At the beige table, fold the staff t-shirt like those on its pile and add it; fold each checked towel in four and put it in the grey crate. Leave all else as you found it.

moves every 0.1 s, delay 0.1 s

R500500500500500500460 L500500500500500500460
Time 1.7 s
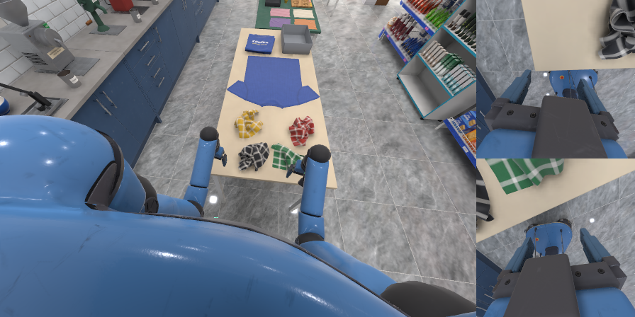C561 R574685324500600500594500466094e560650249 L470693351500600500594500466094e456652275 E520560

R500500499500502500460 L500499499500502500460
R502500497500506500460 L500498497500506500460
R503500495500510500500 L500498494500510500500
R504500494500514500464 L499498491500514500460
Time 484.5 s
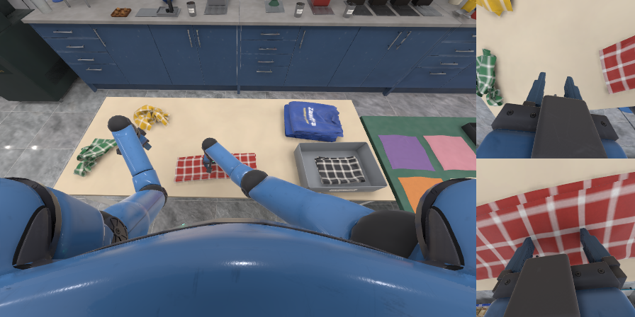C562 R467717349500600501600500507094e515629292 L377680362486597521584523451040e424642282 E500562

hold
R501502500500500500497
hold
R501502499500500500497
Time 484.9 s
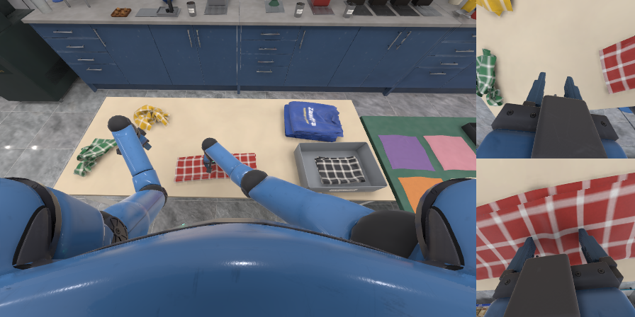C562 R467717349500600501600500507089e515629292 L377680362486597521584523451040e424642282 E500562

hold
R501502499500500499497
hold
R500502499499500500497
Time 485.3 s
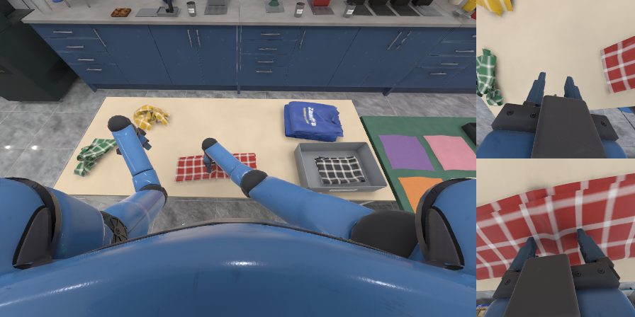C562 R467717349500600501600500507083e515629292 L377680362486597521584523451040e424642282 E500562

hold
R501502500500500500497
hold
R501501499500500500497
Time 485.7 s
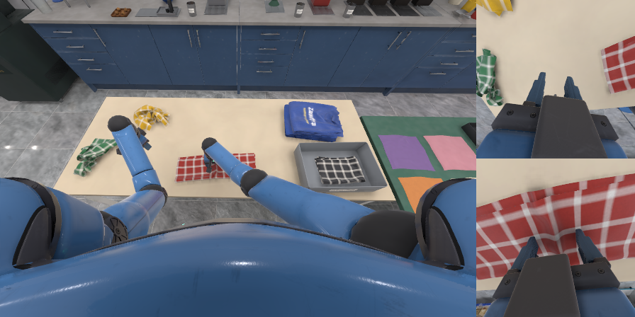C562 R467717349500600501600500507078e515628292 L377680362486597521584523451040e424642282 E500562

hold
R501502499500500500497
hold
R501502499500500499497
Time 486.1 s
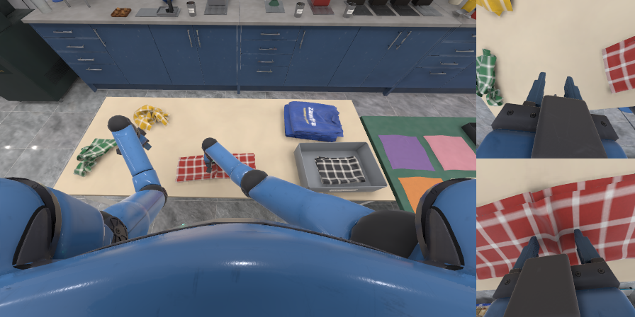C562 R467717349500600501600500507072e515629292 L377680362486597521584523451040e424642282 E500562

hold
R500502499500500500497
hold
R501502499500500500497
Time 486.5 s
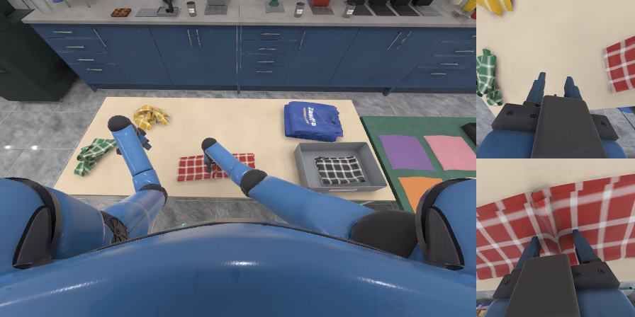C562 R467717349500600501600500507067e515629292 L377680362486597521584523451040e424642282 E500562

hold
R501502499500500500497
hold
R501502500499500499497
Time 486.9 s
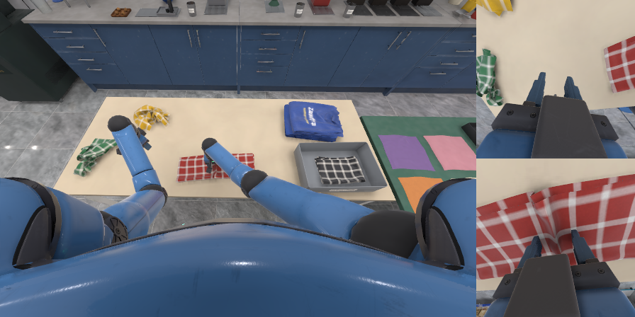C562 R467717349500600501600500507062e515629292 L377680362486597521584523451040e424642282 E500562

hold
R501502499500500500497
hold
R501502499500500500497
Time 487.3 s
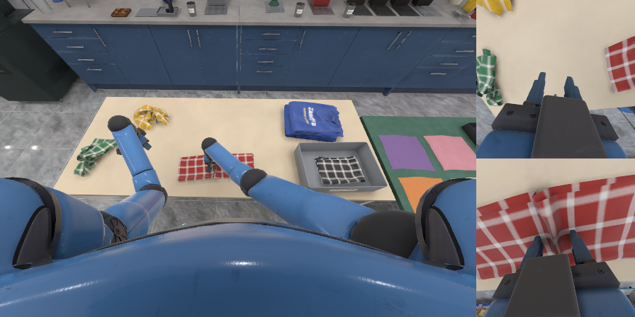C562 R467717349500600501600500507056e515628292 L377680362486597521584523451040e424642282 E500562

hold
R501502499500500500497
hold
R501502499500500499497
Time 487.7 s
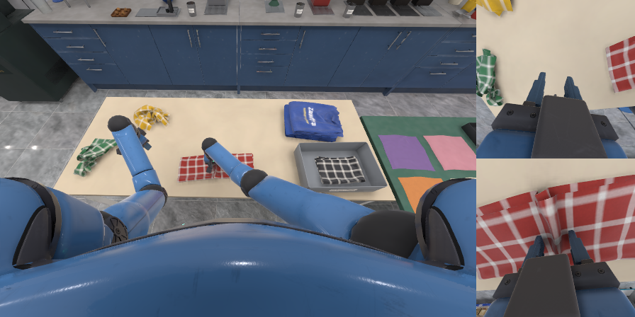C562 R467717349500600501600500507051e515629292 L377680362486597521584523451040e424642282 E500562

hold
R501502499500500500497
hold
R501502499500500500497
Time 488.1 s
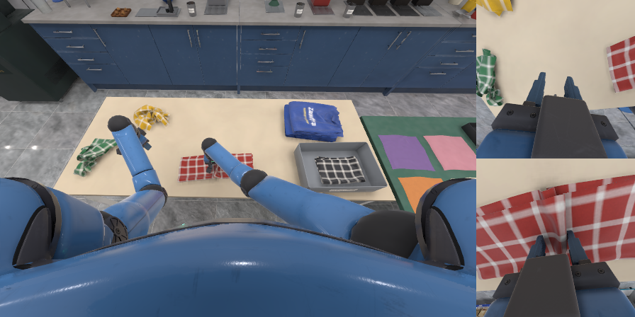C562 R467717349500600501600500507046e515629292 L377680362486597521584523451040e424642282 E500562

hold
R501502499500500500497
hold
R501502499499500500497
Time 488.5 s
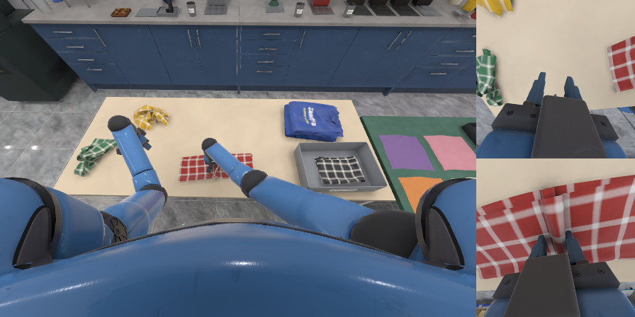C562 R467717349500600501600500507041e515629292 L377680362486597521584523451040e424642282 E500562

hold
R501502500500500499497
hold
R501502499500500500497
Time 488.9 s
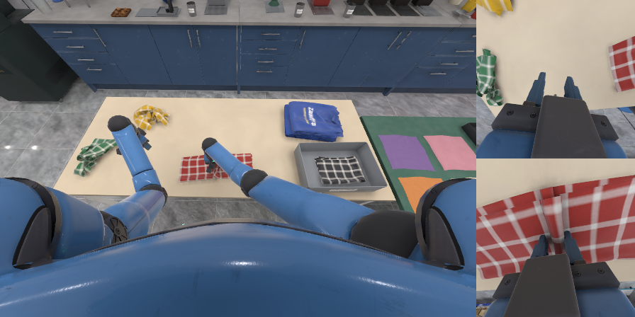C562 R467717349500600501600500507036e514628292 L377680362486597521584523451040e424642282 E500562

hold
R501502499500500500497
hold
R501502499500500500497
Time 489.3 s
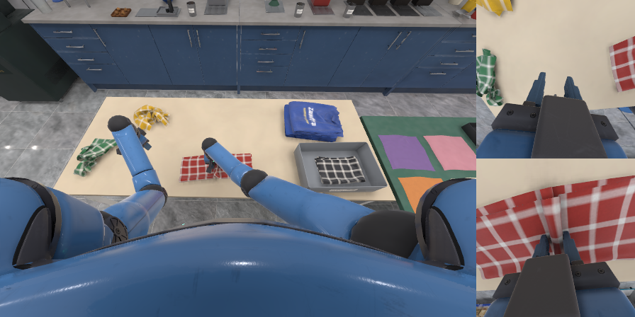C562 R467717349500600501600500507031e515629292 L377680362486597521584523451040e424642282 E500562

hold
R501502499500500499497
hold
R501502499500500500497
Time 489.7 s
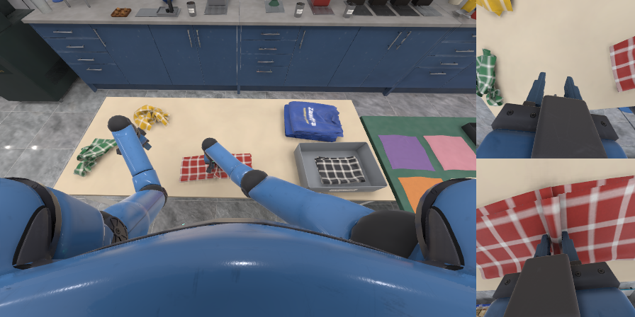C562 R467717349500600501600500506027e515629292 L377680362486597521584523451040e424642282 E500562

hold
R501502499499500500497
hold
R501502500500500500497
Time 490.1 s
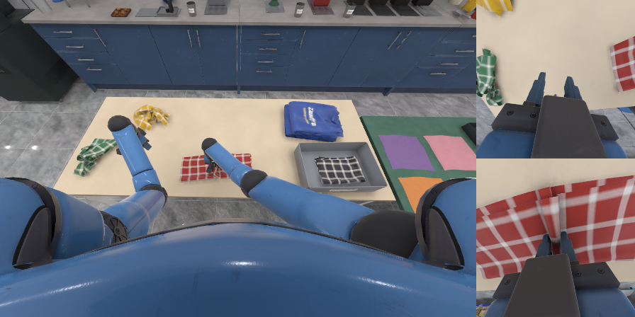C562 R467717349500600501600500506022e515629292 L377680362486597521584523451040e424642282 E500562

hold
R501502499500500499497
hold
R501502499500500500497
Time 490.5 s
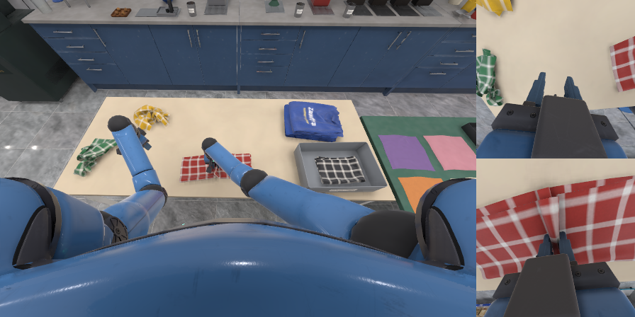C562 R467717349500600501600500506018e514628292 L377680362486597521584523451040e424642282 E500562

hold
R501502499500500500497
hold
hold
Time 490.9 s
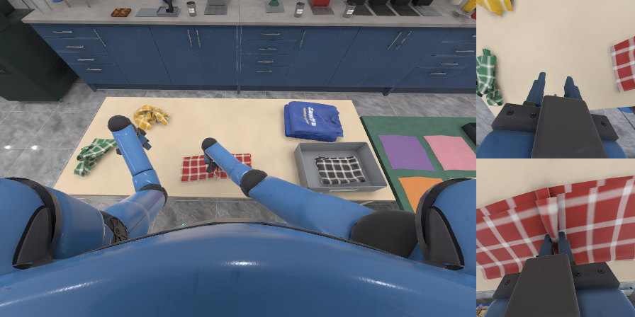C562 R467717349500600501600500506015e515629292 L377680362486597521584523451040e424642282 E500562

hold
R501502499500500500497
hold
R501502499500500500497
hold
R501502499499500499497
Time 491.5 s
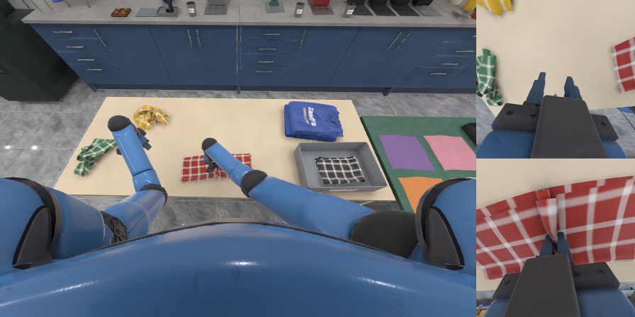C562 R467717349500600501600500506012e515629292 L377680362486597521584523451040e424642282 E500562

hold
R501502499500500500497
hold
hold
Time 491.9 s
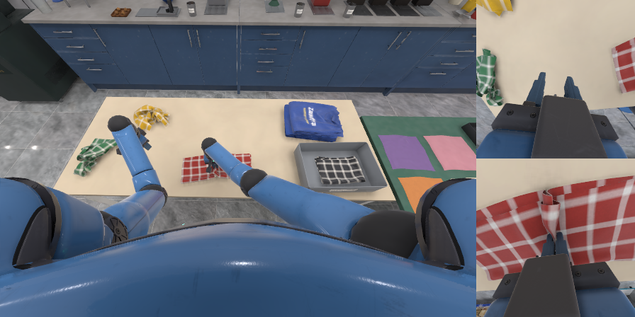C562 R467717349500600501600500506007e515628292 L377680362486597521584523451040e424642282 E500562

hold
hold
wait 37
R501495499
R501488499
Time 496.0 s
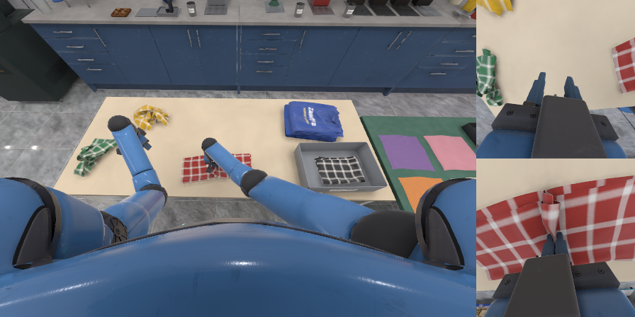C562 R467717349500600501600500506007e515629292 L377680362486597521584523451040e424642282 E500562

R500479500500500501500
R501472500500500502500
R501470500501500502500
R500471500
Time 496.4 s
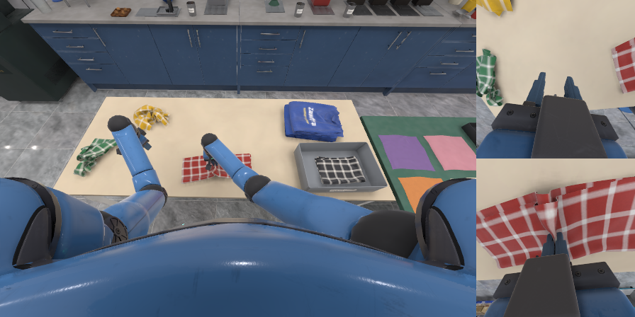C562 R467707349498600501600502506007e518633288 L377680362486597521584522451040e424642282 E500562

R500477499
R499483500500500501500
R499492500
hold
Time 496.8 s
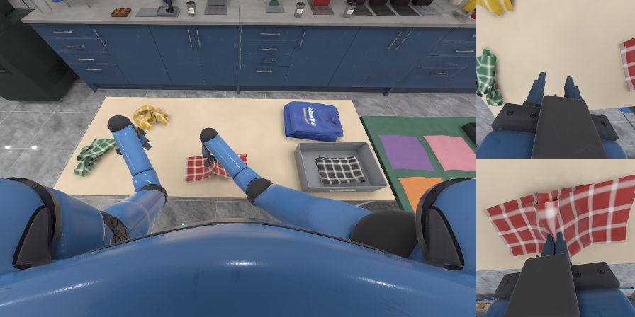C562 R467698349497600502600503506007e520635286 L377680362486597521584523451040e424642282 E500562

hold
R500499500
hold
R500498500
R500493500500499501500
R500486499500499502500
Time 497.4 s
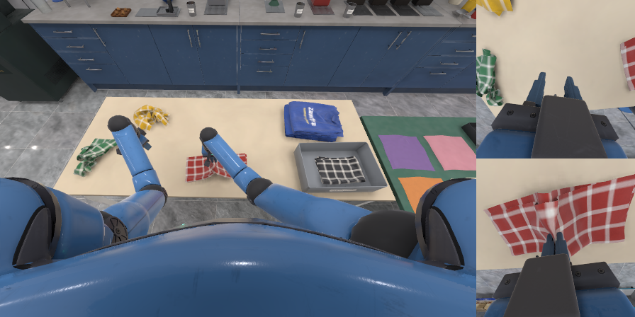C562 R467697349497600502600503506007e520635286 L377680362486597521584523451040e424642282 E500562

R501477499501500503500
R501470499501501504500
R500468499501500505500
R500468499501500506500
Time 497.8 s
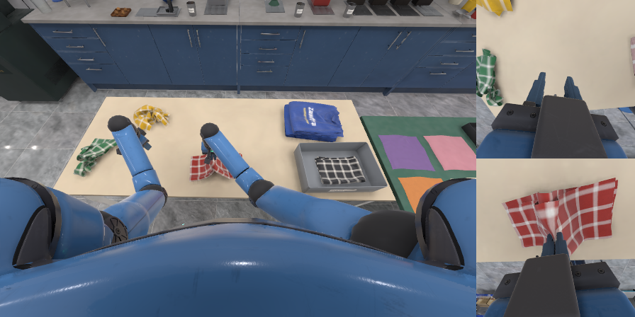C562 R467688349492600503599508507007e522636285 L377680362486597521584522451040e424641282 E500562

R501468499501500508500
R501468499501500511500
R502468498501501514500
R503469497501501515500
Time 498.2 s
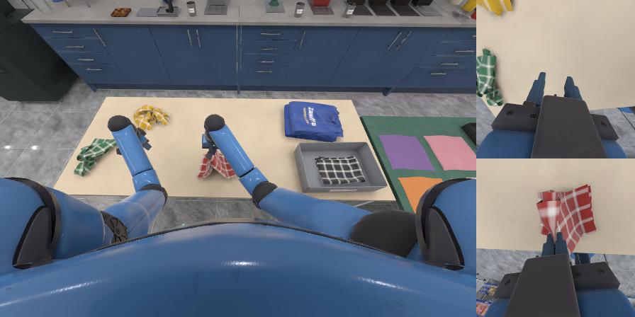C562 R467673348479598505598521507007e525638284 L377680362487597521584522451040e424641282 E500562

R502475498501501513500
R501482499501500509500
R500490500501500505500
hold
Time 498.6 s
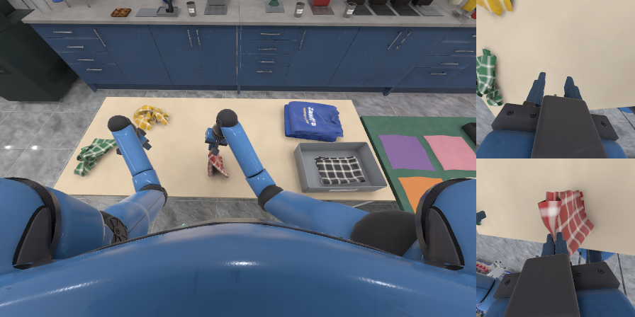C562 R468662348461592507592539507007e530641282 L377680362486597521584523451040e424642282 E500562

hold
R500500499
hold
hold
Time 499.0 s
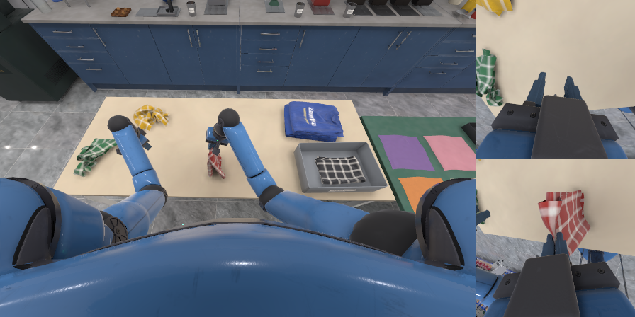C562 R468661348460591508591540506007e531641282 L377680362486597521584522451040e424641282 E500562

hold
hold
hold
hold
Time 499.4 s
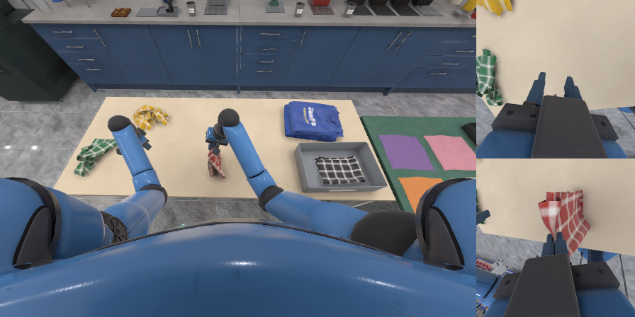C562 R468661347460591508591540506007e531641282 L377680362486597521584523451040e424642282 E500562

hold
hold
R508502499
R517504499501501501500
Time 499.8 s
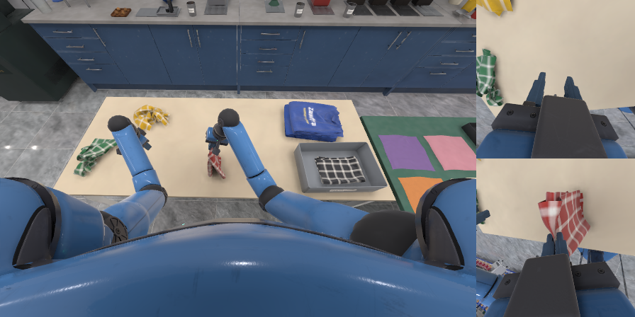C562 R468661347460591507591540506007e531641282 L377680362486597521584523451040e424641282 E500562

R527506498502501502500
R534508497503501502500
R537509497503501502500
R537509497502502501500
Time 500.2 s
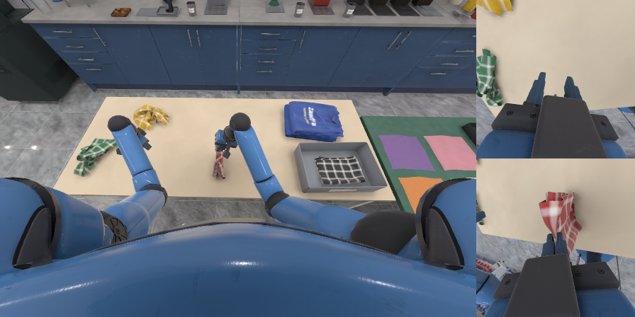C562 R479664347458590511591542506007e538645276 L377680362487597521584522451040e424641282 E500562

R537509497
R537509497501501499500
R537508498502501498500
R537508498501501497500
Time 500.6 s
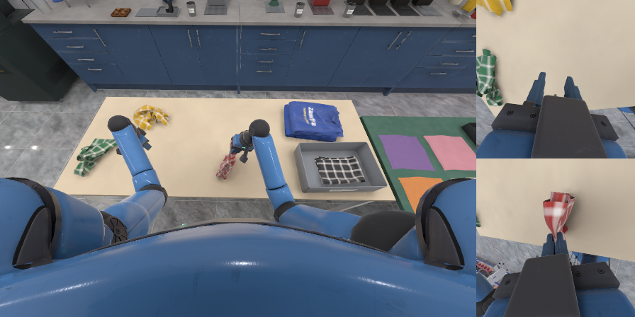C562 R496668345457589514590542506007e546649269 L377680362486597521584522451040e424642282 E500562

R538508497501501496500
R539507497501501495500
R539507497501501494500
R539507497500501492500
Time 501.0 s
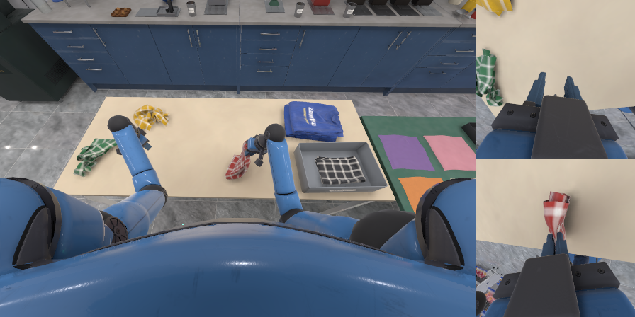C562 R513672345462591516593537505007e550651264 L377680362486597521584523451040e424642282 E500562

R539506498500501491500
R540506498501501492500
R540505497501501492500
R540503498500501491500
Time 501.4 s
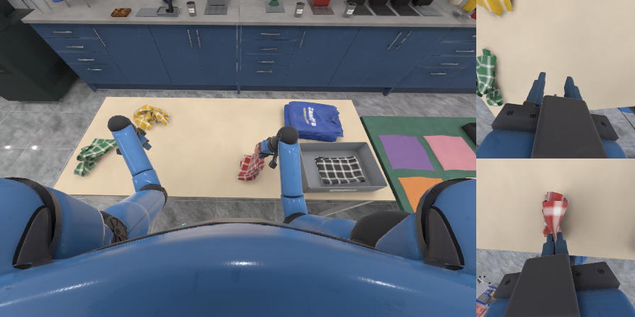C562 R531675343473595517596526504007e553651260 L377680362486597521584522451040e424641282 E500562

R540501499500501490500
R540501499500501490500
R541501499501501491500
R541500499501501491500
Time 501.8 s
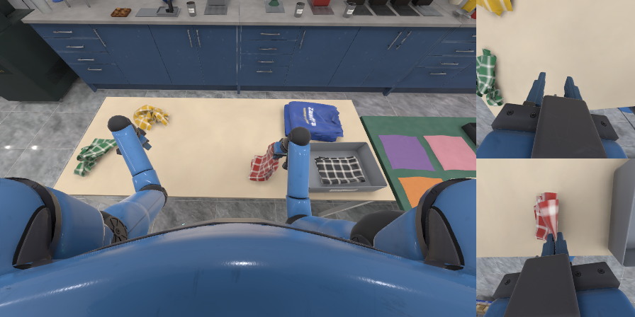C562 R549676343487598518599513503007e555652260 L377680362486597521584523451040e424642282 E500562

R540500498500501491500
R540500498499501491500
R540499499499501492500
R540498500498501493500
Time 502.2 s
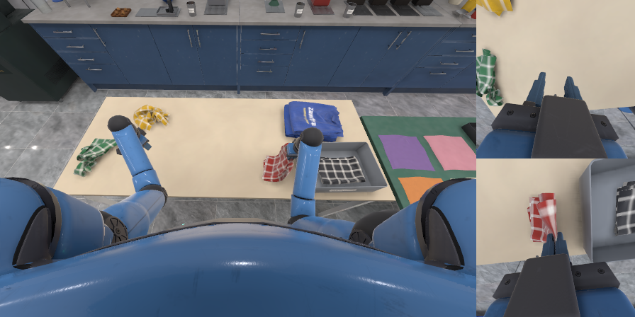C562 R567676342500598518600500502007e557652260 L377680362486597521584523451040e424642282 E500562

R540498500497501493500
R540499500497501493500
R539499499498500494500
R539498499497500495500
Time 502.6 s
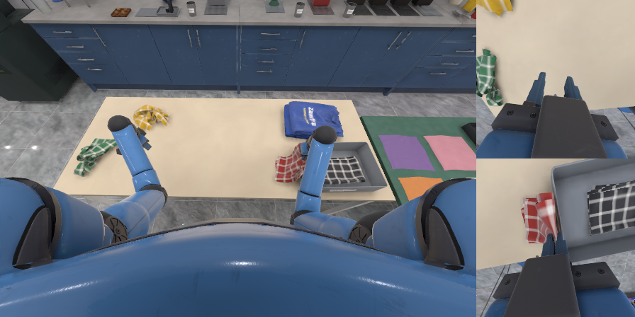C562 R585676342510598514599490501007e560651263 L377680362486597521584523451040e424641282 E500562

R539499499497501496500
R539499500497501497500
R539499500496500498500
R537499500496500498500
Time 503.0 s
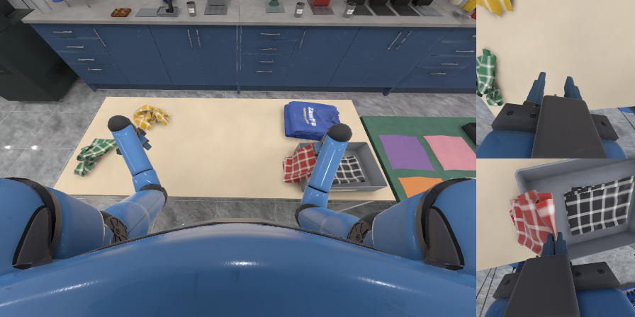C562 R603675342516598510599484501007e565649269 L377680362486597521584523451040e424642282 E500562

R530500500497501498500
R521499500498501499500
R511499499
hold
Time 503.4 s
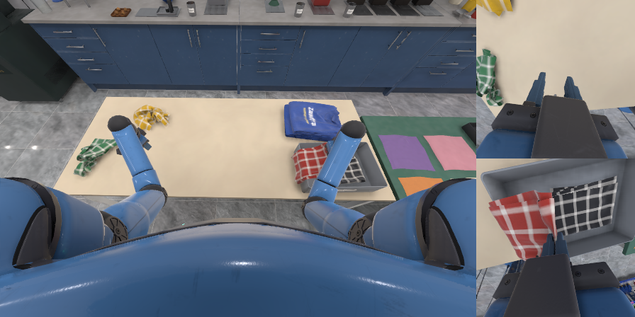C562 R616675342517598505599483501007e570646274 L377680362486597521584523451040e424641282 E500562

R500500500500500499500
hold
hold
hold
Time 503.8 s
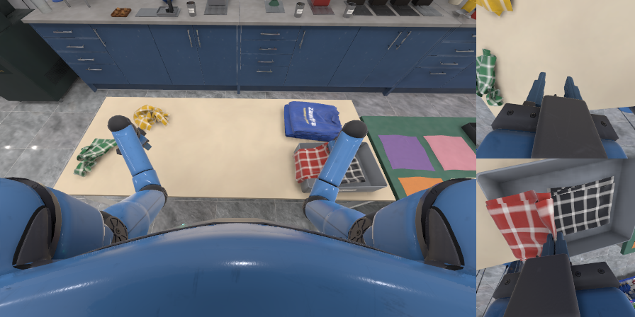C562 R617675342518598505598482501007e571646274 L377680362486597521584523451040e424642282 E500562

hold
hold
hold
hold
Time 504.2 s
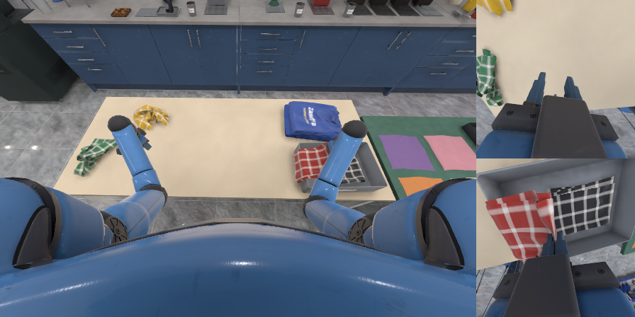C562 R617675342518598505598482501007e571646274 L377680362486597521584523451040e424641282 E500562

hold
hold
hold
hold
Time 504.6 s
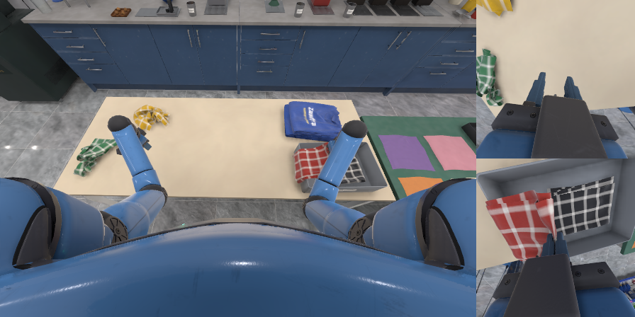C562 R617675342518598505598482501007e571646274 L377680362486597521584523451040e424641282 E500562

R504500499499500501500
R510501499499500502500
R516502500499500503500
R521502500499500503500
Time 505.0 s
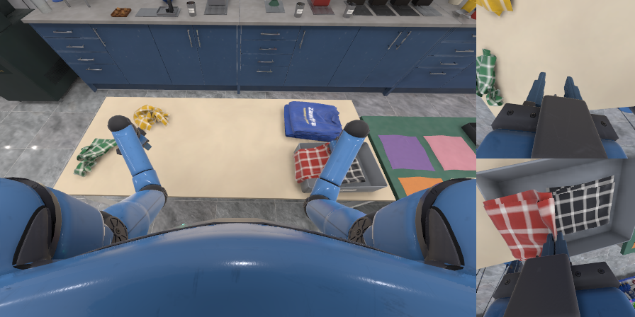C562 R619676342516599504599484501007e572646275 L377680362486597521584523451040e424642282 E500562

R523502500499500503500
R522502500498500503500
R522502500498500503500
R522502500499500503500
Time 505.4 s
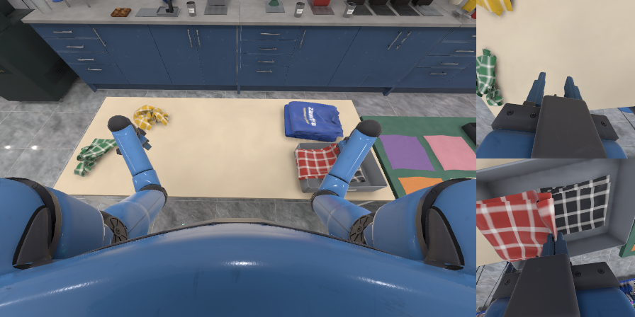C562 R628677342511599501599489501007e578643279 L377680362486597521584523451040e424641282 E500562

R521506500499500503500
R519510500499500503500
R518512500
R518513500500500501500
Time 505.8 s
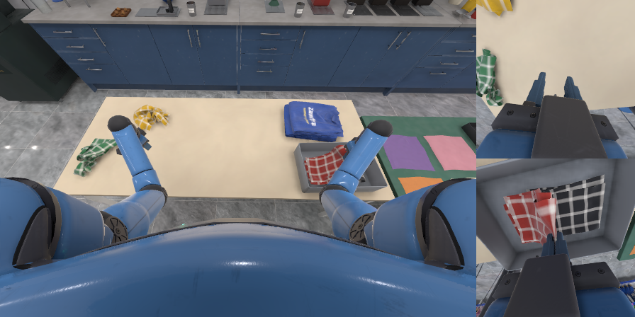C562 R638680342506600499600494502007e585639282 L377680362486597521584523451040e424641282 E500562

R517514500501500501500
R517513500501500501500
R515515500
R514517501
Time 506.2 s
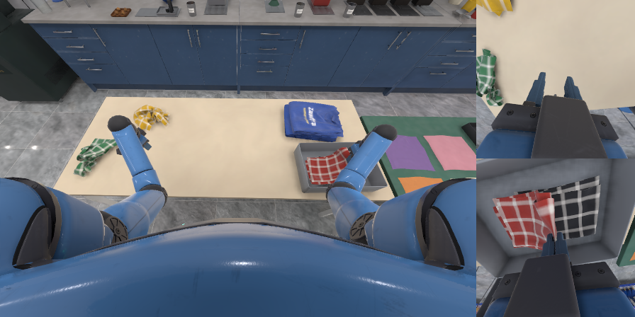C562 R646686342504600500600496502007e590636284 L377680362486597521584523451040e424641282 E500562

R514518500
R514518500
R513518500
R512519500500500499500
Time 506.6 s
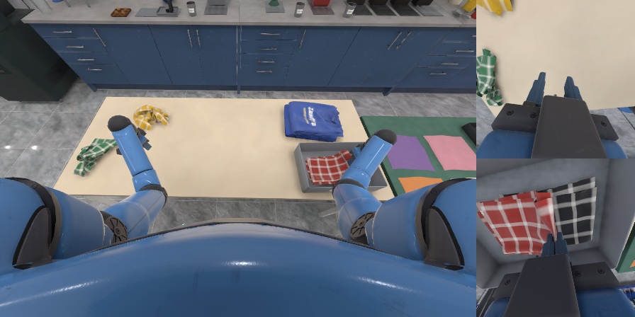C562 R652694343504600500600496502007e594633285 L377680362486597521584523451040e424642282 E500562

R511519500500500498500
R509519500500500498500
R507516500500500498500
R504511499500500498500
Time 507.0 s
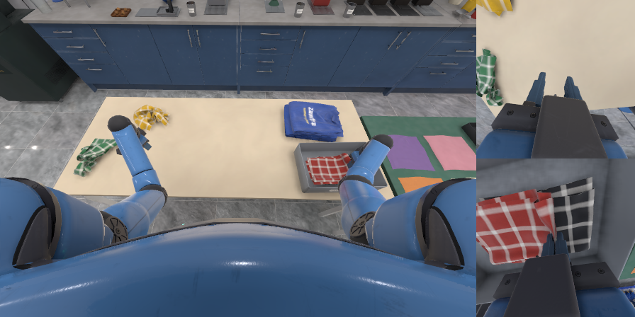C562 R657703343505600499600495502007e598629288 L377680362486597521584523451040e424642282 E500562

R502505499
hold
hold
hold
R502505500
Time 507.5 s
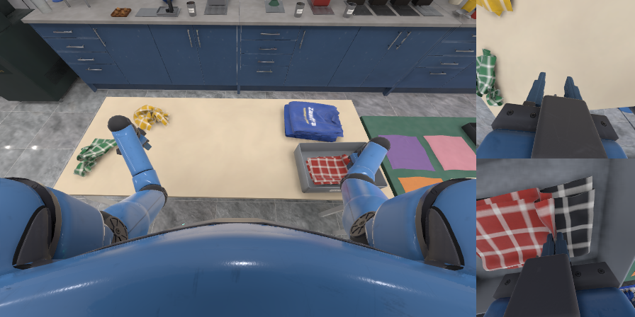C562 R658706342507600499600493502007e599628288 L377680362486597521584523451040e424642282 E500562

R503509500
R502506500
hold
hold
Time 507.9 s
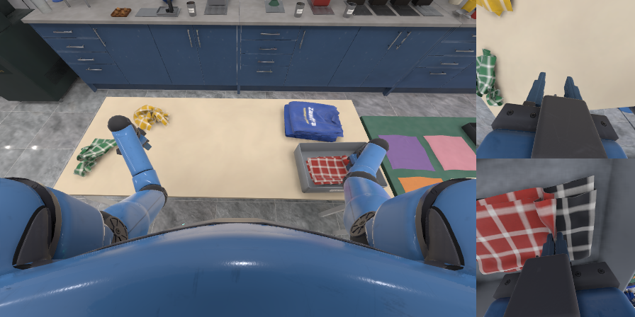C562 R659709342507600499600493502007e600626289 L377680362486597521584523451040e424641282 E500562

hold
hold
hold
R503500500500500499534
R505499499500500498500
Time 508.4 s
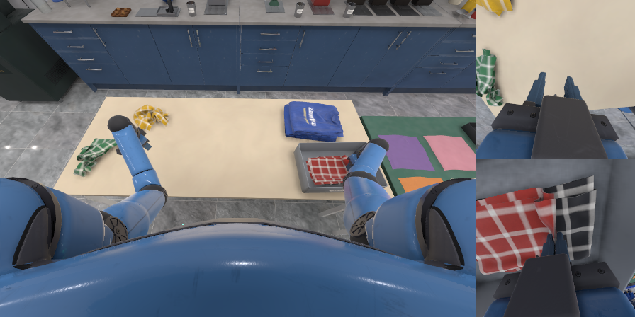C562 R659709342507600499600493502007e600626289 L377680362486597521584523451040e424642282 E500562

R506499498500500498500
R505499498500500498500
R504499499
R501500499500500499500
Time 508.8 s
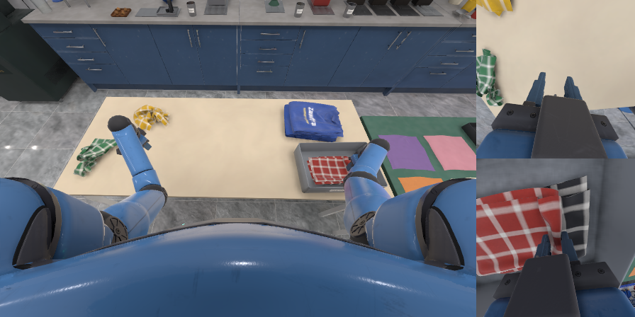C562 R661709342510599499599490502032e601626289 L377680362486597521584523451040e424642282 E500562

hold
hold
hold
hold
R507498499500500497500
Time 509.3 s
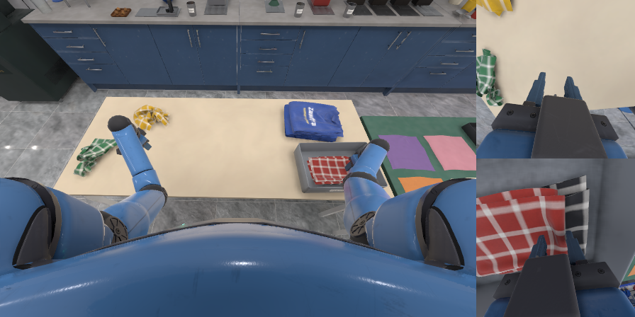C562 R662709342511599499599489502041e600626289 L377680362486597521584523451040e424641282 E500562

R514497498500500494500
R516496498500500494500
R517496498500500493500
R517496498500500493500
